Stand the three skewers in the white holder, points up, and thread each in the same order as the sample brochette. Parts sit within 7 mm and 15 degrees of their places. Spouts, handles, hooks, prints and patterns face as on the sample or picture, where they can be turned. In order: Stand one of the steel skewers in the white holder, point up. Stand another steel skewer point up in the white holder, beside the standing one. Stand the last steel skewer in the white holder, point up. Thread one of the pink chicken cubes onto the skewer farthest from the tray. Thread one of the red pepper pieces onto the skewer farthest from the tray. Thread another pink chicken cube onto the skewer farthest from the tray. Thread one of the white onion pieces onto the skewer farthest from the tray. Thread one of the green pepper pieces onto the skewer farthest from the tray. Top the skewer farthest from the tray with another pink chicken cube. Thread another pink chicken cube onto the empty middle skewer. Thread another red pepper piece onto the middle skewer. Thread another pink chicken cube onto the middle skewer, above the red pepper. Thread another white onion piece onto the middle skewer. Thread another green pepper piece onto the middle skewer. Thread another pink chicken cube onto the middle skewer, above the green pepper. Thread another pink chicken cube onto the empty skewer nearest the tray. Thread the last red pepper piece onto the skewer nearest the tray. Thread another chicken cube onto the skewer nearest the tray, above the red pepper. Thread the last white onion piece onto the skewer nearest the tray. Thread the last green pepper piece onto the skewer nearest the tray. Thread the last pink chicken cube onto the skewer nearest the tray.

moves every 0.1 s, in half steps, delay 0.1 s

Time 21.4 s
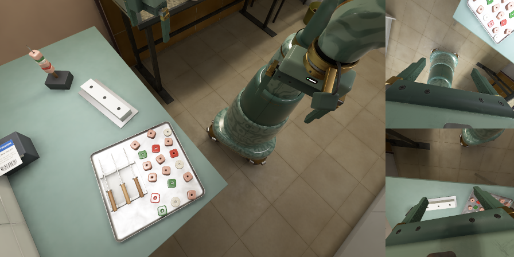C565 R470597376500600499585499447110e493510438 L555587308500600501415500552110e623534332

hold
R500498500
L500502500
L500504500
Re497504504 L502506499e500510500
L503508501e501516502
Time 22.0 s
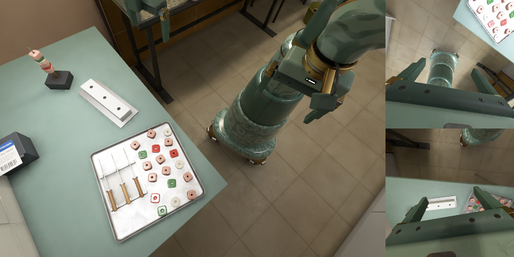C565 R470596376500600499585499447110e493510438 L555587308500600501415500552110e623533332

L501512502e501516502
Re496504505 L500512500e500514500
Re496506505 L500516500e500516500
Re497508506 L500518500e500518500
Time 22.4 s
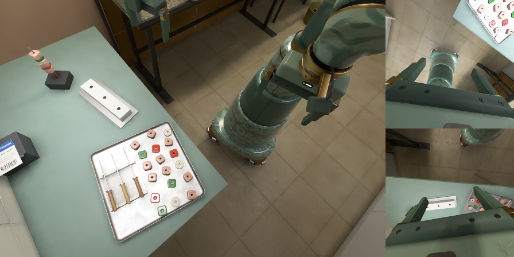C565 R470596376500600499585499447110e492511439 L555590308500600501415500552110e623537332

Re495510507 L500520500e500522500
Re495510507 L500522500e500524500
Re492510506 L501524502e500526500
Re492510506 L501526502e500528500
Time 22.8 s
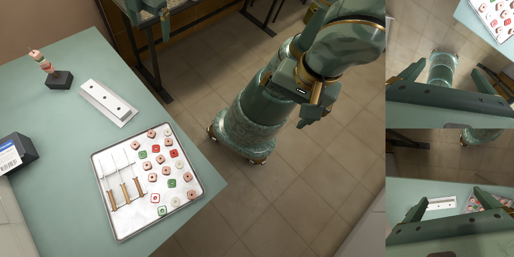C565 R470597376500600499585499447110e491514440 L555595308500600501415500552110e623542332

R502498499e493512508 L502528499e500532500
Re493514508 L502530499e500532500
Re493514508 L500530500e500534500
Re492514506 L500534500e500536500
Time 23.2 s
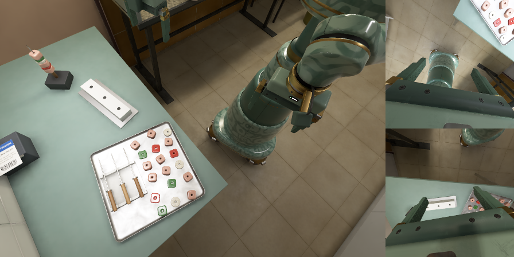C565 R470596376500600499585499447110e489516442 L555601308500600501415500552110e623548332

Re492516506 L500536500e500538500
Re493516508 L501536502e500540500
Re492516506 L501538502e500542500
Re492516506 L502538499e500542500
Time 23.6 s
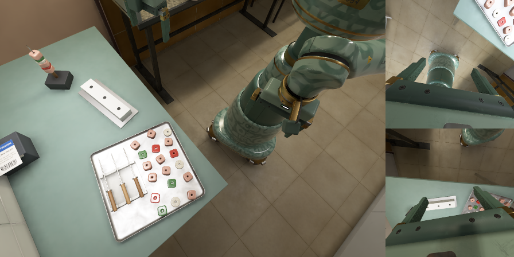C565 R470596376500600499585500447110e487520444 L555609308500600501415500552110e623557332

R502498499e494518505 L502540499e500542500
Re494518505 L500542500e501542497
Re494518505 L500544500e501544497
Re494518505 L500544500e500546500
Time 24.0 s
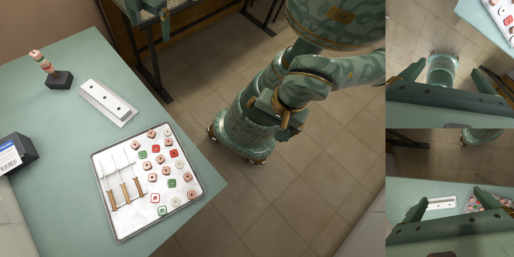C565 R470596376500600499585500447110e485524445 L555620308500600501415500552110e623568332

Re494518505 L501544502e500546500
Re496518505 L501544502e502544499
Re496518505 L502544499e502542499
Re496518505 L502544499e502542499
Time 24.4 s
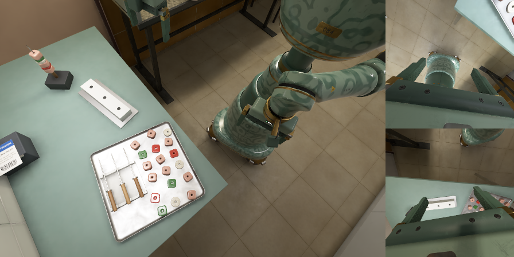C565 R470596376500600499585500447110e484528446 L555630308500600501415500552110e623578331

Re496518505 L500540500e500542500
Re496518502 L500536500e500542500
Re496518502 L501538502e500542500
Re496518502 L503538501e502542499
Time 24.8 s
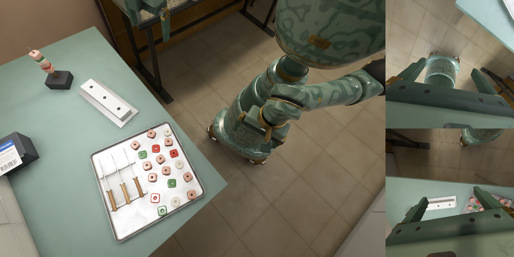C565 R470596376500600499585500447110e484531447 L555638308500600501415500553110e623585331

Re496520502 L502538499e499542498
Re496520502 L500536500e499542498
Re496520502 L498536501e499542498
Re498520501 L501540502e500544500
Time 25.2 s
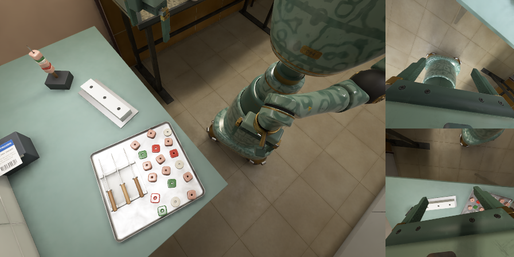C565 R470596376500600499585500447110e483535448 L555646308500600501415500552110e623595331

Re498522501 L503538501e500544500
Re498522501 L502538499e500544500
R502500499e497522499 L500538500e499544498
Re497524499 L500540500e499546498
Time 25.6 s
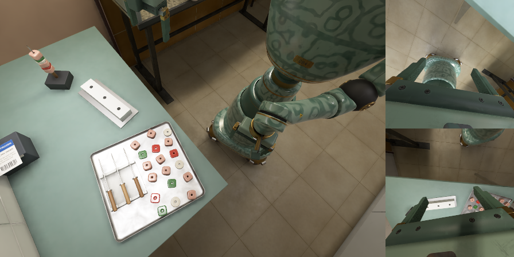C565 R470596376500600499585500448110e482540448 L555655308500600501415500552110e623605331

Re498524501 L500540500e499546498
Re497524499 L500538500e500544500
Re499524498 L502538499e500544500
Re499526498 L500536500e500544500
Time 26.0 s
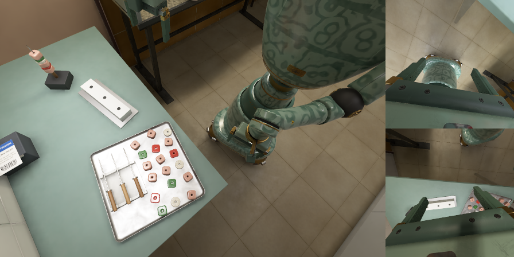C565 R470596376500600499585500448110e482545448 L555664308500600501415500553110e623615331

Re499526498 L500534500e498544501
R500500500e498526496 L501534502e497546499
Re498528496 L500532500e499546498
Re498528496 L500530500e500542496
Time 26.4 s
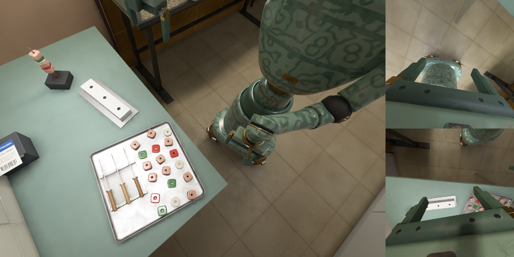C565 R470596376500600499585500448110e482550447 L555672308500600501415500553110e623625331

Re498524496 L500528500e501536493
Re498520496 L502526499e502532490
Re498518496 L502524499e502528490
Re498518496 L501522502e503524492
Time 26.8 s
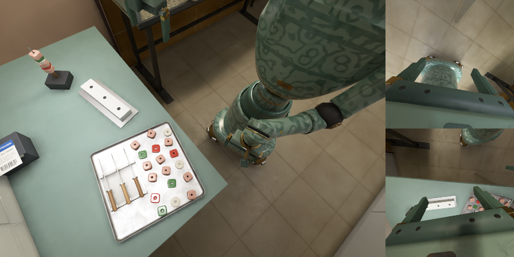C565 R470596376500600499585500448110e481555447 L555679308501600501415500553110e623633329

R500502500e498516496 L499522503e502522495
Re498514496 L500520500e501522497
Re498512496 L502516499e499520498
L500514500e500516500
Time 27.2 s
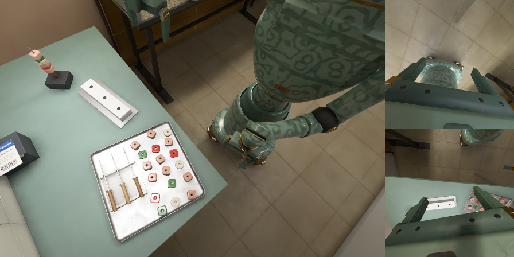C565 R470596376500600499585500448110e481559446 L555683308500600501415500553110e623638328

L501512502e500514500
L501508502e500510500
L502506499e500508500
L502504499
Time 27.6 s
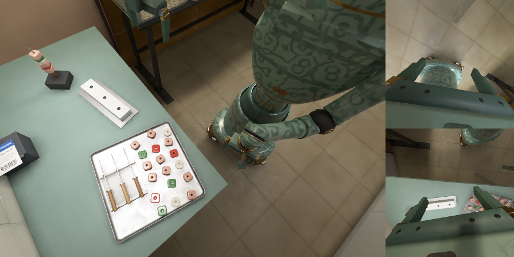C565 R470596376500600500585500448110e481561445 L555686308500600501415500553110e623642328

hold
hold
R507510467497490499500 L532502492
R514520432493478499500e456614419 L566502484
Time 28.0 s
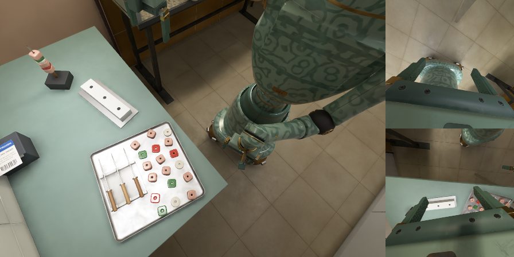C565 R470596376500600500585500448110e481561445 L555686308500600501415500553110e623642328

R514526405488470499500e465586408 L586502475
R520522395487466500460e474558407 L600500475
R523524393488464502460e481544408 L604500475
R522528391488462502460e489538409 L606500474
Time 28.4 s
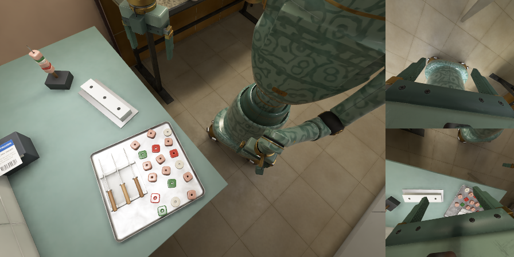C565 R473601357502600492594496467092e473580426 L573686303500600501415500553110e638647330

R520528391485464501460e496534414 L605500472
R520526391484464499500e502534418 L605500472
R521526392485462501500e510540411 L606502474
R522528391485462501500e516540410 L606502474
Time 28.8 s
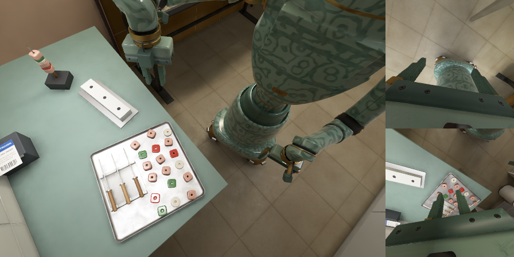C565 R478607334505599484600494494030e471587406 L596686297500600501415500553110e658647330

R522528391487464500500 L603500473
R521526394485464501500 L602500474
R521526394485464501500 L602502476
R520528395485464501500 L602500476e582462509
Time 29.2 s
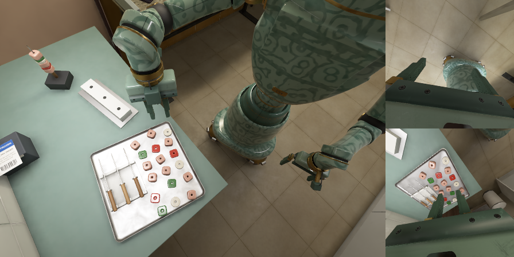C565 R482613310510597476597496523030e477596386 L619686291500600500415500553110e679642330

R518524409487470500500 L587500477e562466511
R515522429491476500500 L569500482
R508512460494486501500 L540500490
hold
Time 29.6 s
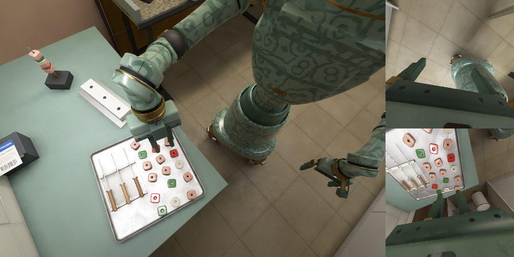C565 R486618290516594471589498546030e487602367 L638686286500600500415500553110e694634332

hold
R499502503
L501500502
hold
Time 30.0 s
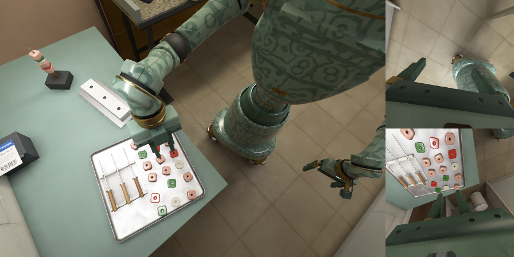C565 R487618288517594470588499547030e488603366 L640686286500600500415500553110e695634332

B501499500
B504498500
B509496500
B514493500
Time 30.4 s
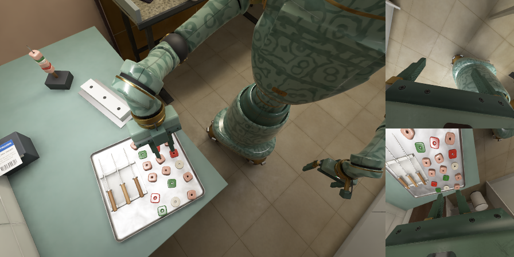C565 R486618288516594470588500547030e488603366 L639686286500600500415500553110e694634332

B518491500
B521490500
B523489500
B524489500
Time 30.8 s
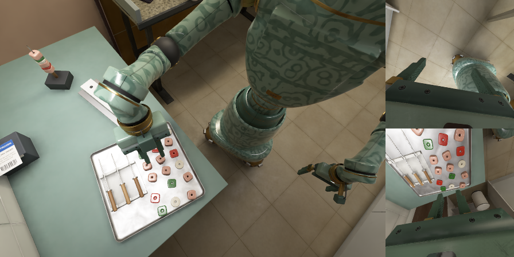C565 R479618283516594470588499547030e481603362 L632686281500600500415500553110e687634327

B524488500
B524488500
B522490500
B519491500
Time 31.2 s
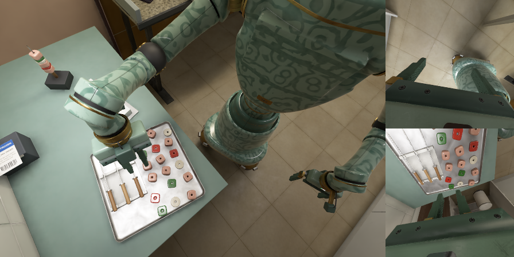C565 R469618277517594470588499547030e470603355 L622686275500600500415500553110e677634321

B516492500
B512494500
B507497500
hold
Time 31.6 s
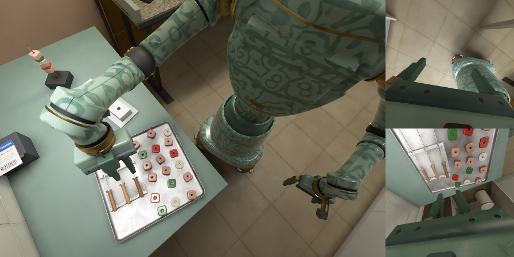C565 R462618272517594470588499547030e464603351 L615686270500600500415500553110e670634317

hold
hold
hold
hold
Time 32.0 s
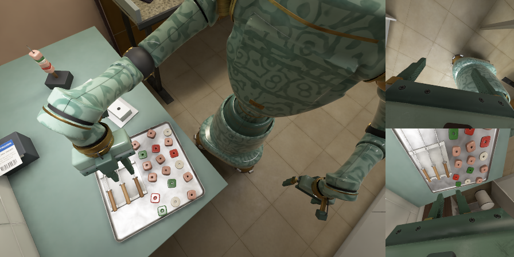C565 R462618272517594470588499547030e463603351 L615686270500600500415500553110e670634316

hold
R500532500
R499570498
R499592498
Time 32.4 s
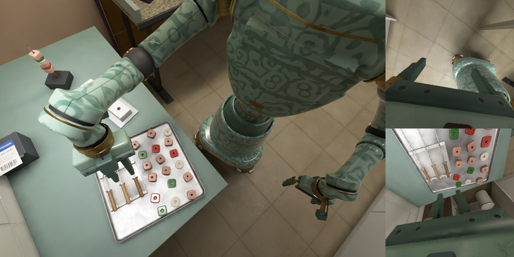C565 R462624272517594470588499547030e465607351 L615686270500600500415500553110e670634316

R499600498498500501500e534558514
R499590498e533550512
R499572498498500501500
R498542501
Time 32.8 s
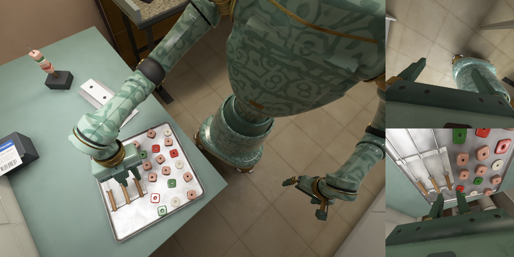C565 R461644271517594470588500547030e472618354 L615686270500600500415500553110e670634316

hold
R500498500
hold
R500502500
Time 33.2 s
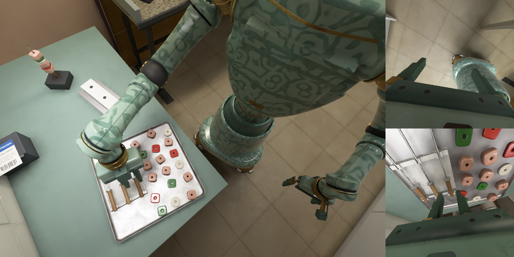C565 R461647271517594469588500547030e472618354 L615686270500600500415500553110e670634316

R501522502
R501542502
R501544502
R500534500498500501500
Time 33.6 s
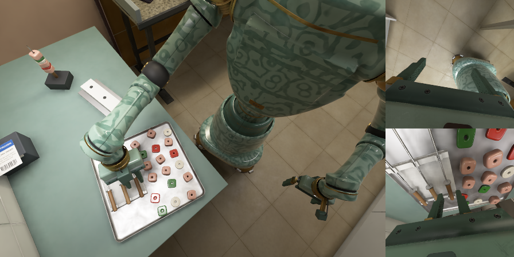C565 R461652271516594469588500547030e473620355 L615686270500600500415500553110e670634316

R501524502
R501512502
R500504500
hold
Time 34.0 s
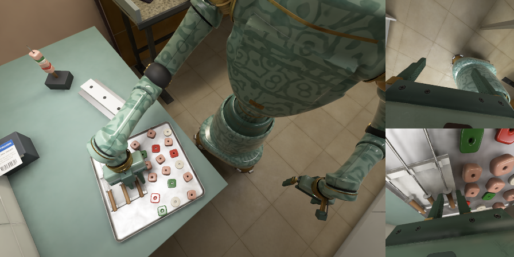C565 R461658271516594469588500547030e475622356 L615686270500600500415500553110e670634316

hold
R501498502500500500470
hold
hold
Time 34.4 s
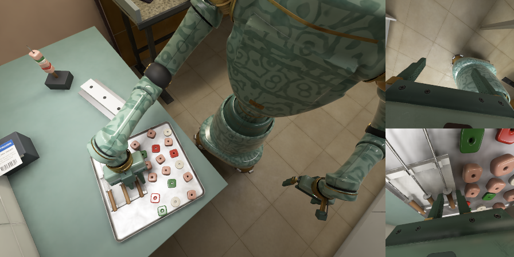C565 R461658271516594469588500547011e475622356 L615686270500600500415500553110e670634316

hold
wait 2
R496466505501500502500
R491438514502496508500
R481446533507488517500
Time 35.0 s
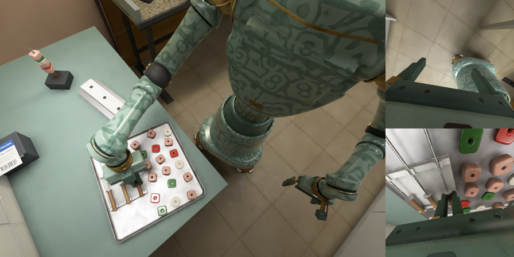C565 R461655272516594469588501547011e474621356 L615686270500600500415500553110e670634316

R472470551510482524500
R466480556510478528500e480498531
R464484557511478530500
R463486560513478529500
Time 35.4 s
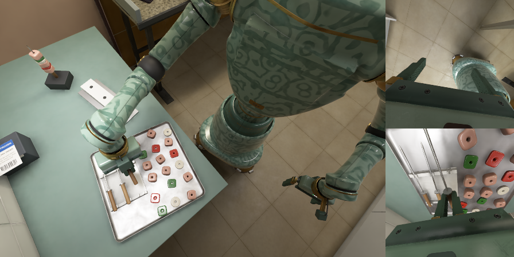C565 R455647281502597475581513558011e469619361 L615686270500600500415500553110e670634316

R464484557513478529500
R464484557510480528500
R464484557511478530500
R465482554511478530500
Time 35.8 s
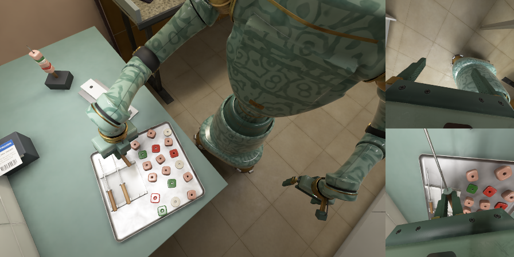C565 R447644294483597482566525571011e463618370 L615686270500600500415500553110e670634316

R463482555511480530500e487496545
R466482556512480528500e489498548
R464482557513478529500
R463482555511478530500
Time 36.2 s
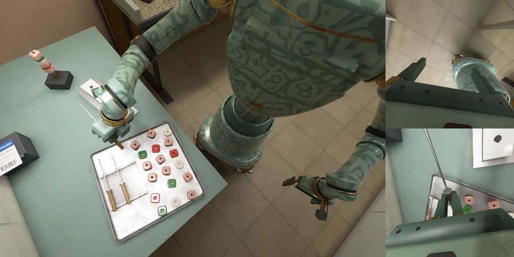C565 R439640306464592486546531583011e460617381 L615686270500600500415500553110e670634316

R465480554511480530500
R465482554511480530500
R464486553510480528500
R466490552510480528500
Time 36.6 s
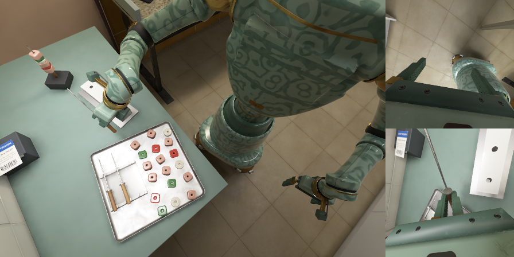C565 R431636318445583486524532592011e457613395 L615686270500600500415500553110e670634316

R466492552511478530500
R466492552509478529500
R467494553509480529500
R467498553511480530500
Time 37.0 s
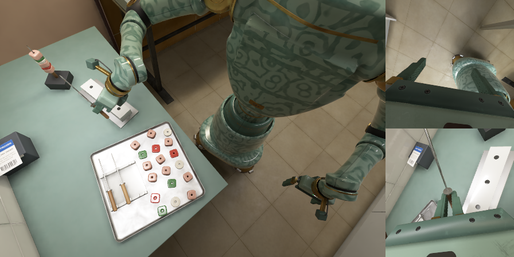C565 R423634329431570481502528596011e455604412 L615686270500600500415500553110e670634316

R468500551511480530500
R470502550510478528500
R470504550510478528500
R470508551510478528500
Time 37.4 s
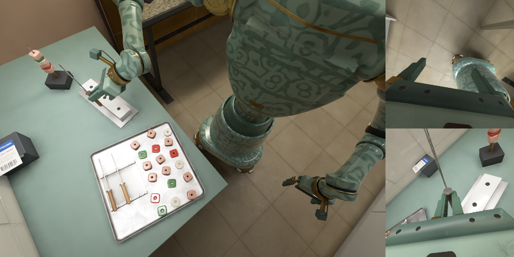C565 R416634341420554474481518597011e454585424 L615686270500600500415500553110e670634316

R470510550510480528500
R473508543511484526500
R479508533508486520500
R490504519504492512500
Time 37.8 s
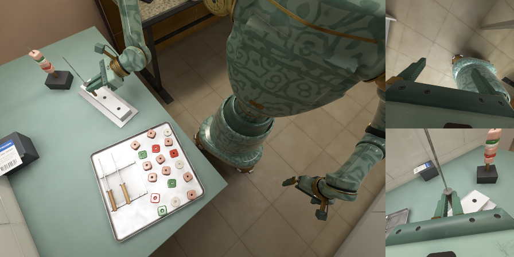C565 R409637351415539465464504593011e453569426 L615686270500600500415500552110e670634316

hold
hold
hold
R487504518
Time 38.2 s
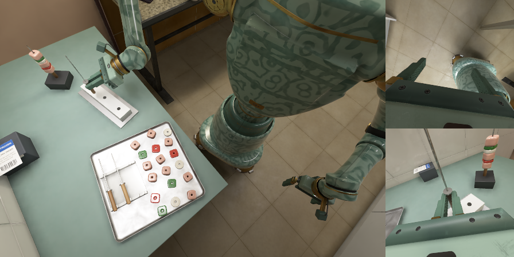C565 R408637354414535463461501592011e453567426 L615686270500600500415500553110e670634316

R471508535
R468510542
R469510541499500498500
R479510529
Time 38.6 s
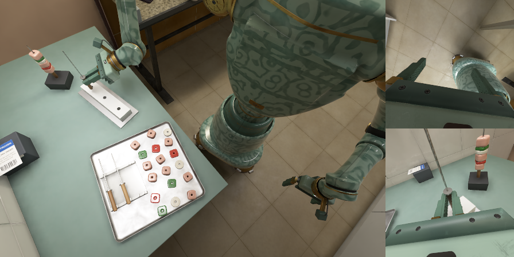C565 R402639361414535463461501592011e453563425 L615686270500600500415500553110e670634316

R490510514
R497510504
R500510500
R501514502
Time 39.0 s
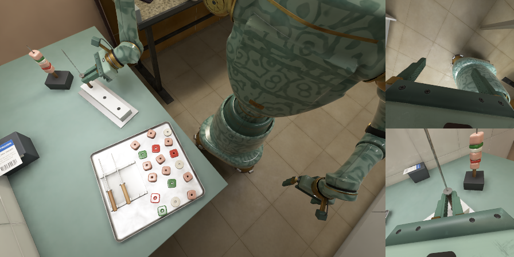C565 R400642364414535463461502592011e453562425 L615686270500600500415500553110e670634316

R501516502
hold
R498502501
hold
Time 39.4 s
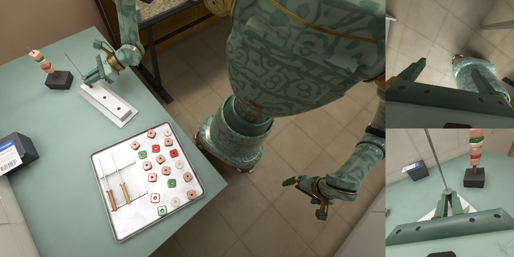C565 R400645364414536462461502592011e453565426 L615686270500600500415500552110e670634316

hold
R498512501
R498526501
R498530501
R498526501
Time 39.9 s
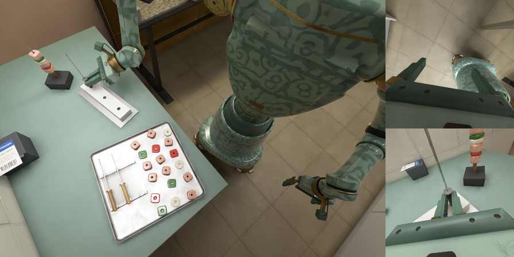C565 R400647364414535462461502592011e453569426 L615686270500600500415500553110e670634316

R498514501
R498512501500500500500
hold
hold
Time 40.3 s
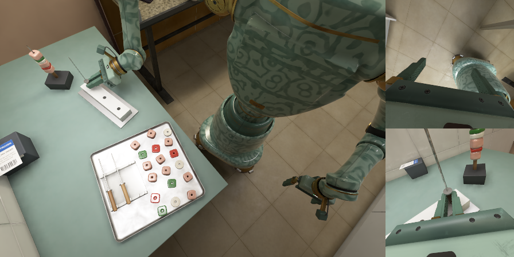C565 R400650364414534462461501592011e454573427 L615686270500600500415500553110e670634316

R498506501
R498502501501500497521
R498500501
hold
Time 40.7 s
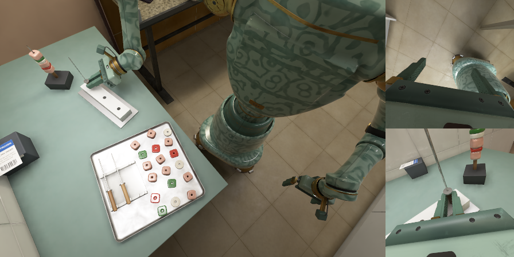C565 R400650364414535463460501592025e454572427 L615686270500600500415500552110e670634316

hold
R505498502
R529492512
R556484521499502498500
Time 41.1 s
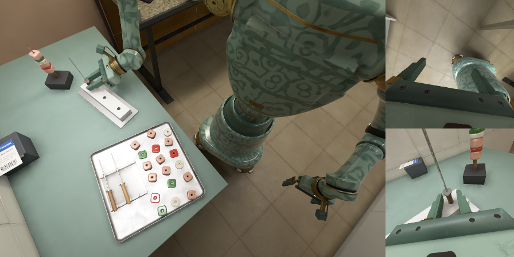C565 R400650364414535462460501592032e453572427 L615686270500600500415500553110e670634316

R570480509497508490500
R570480486493512483500
R550486462491518478500
R530492446491520473500
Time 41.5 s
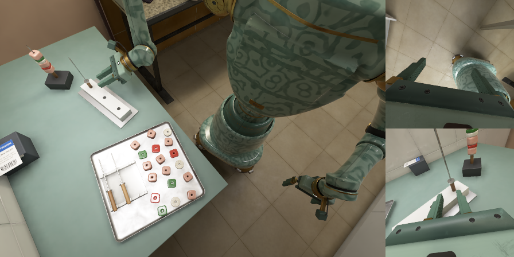C565 R416645364415542467467508594032e453566426 L615686270500600500415500553110e670634316

R520496440490520472500
R521494437490520472500
R523494436490520472500
R523494436489520470500
